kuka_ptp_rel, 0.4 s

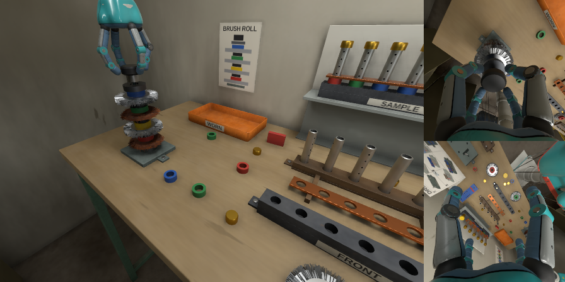R joints 131 73 -84 92 132 -114 -36, 354 -269 558, 0 0 -100, 0 100 0, 126, tips 0 -73 123, 72 0 123, 0 72 123, -72 0 123. L joints 101 80 -109 96 -70 71 16, 462 409 230, -1 -2 -100, 98 -21 -1, 52, tips 0 33 123, 33 0 123, 0 -32 123, -33 0 123. Torso joints 538. Base. Head 28 31. Camera 156 42 305, 75 40 -52, 47 -88 0

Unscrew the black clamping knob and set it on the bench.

R: PTP_REL {A1 0.07, A2 -0.07, A3 0.01, A4 -0.19, A5 0.02, A6 -0.12, A7 -0.04}
L: PTP_REL {A1 -2.34, A2 0.59, A3 3.50, A4 0.45, A5 -1.69, A6 1.18, A7 -49.77}
L: GRIP(52.4)
SET_torso({t1 -0.9})
